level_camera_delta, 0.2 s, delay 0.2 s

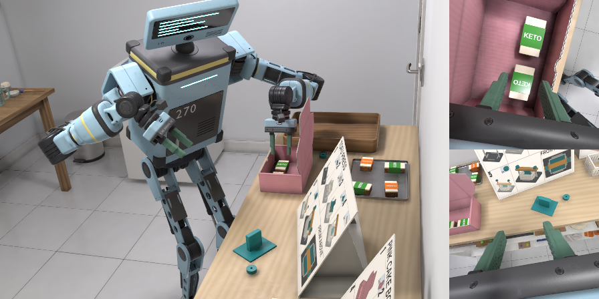R -194 683 1451, 71 68 -20, -27 0 -96, 58. L 115 888 1780, -8 95 -29, -95 1 30, 49. Base. Camera 974, -5 43 90, 99 11 0

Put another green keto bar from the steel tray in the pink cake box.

R500500500 L516380506494477498512
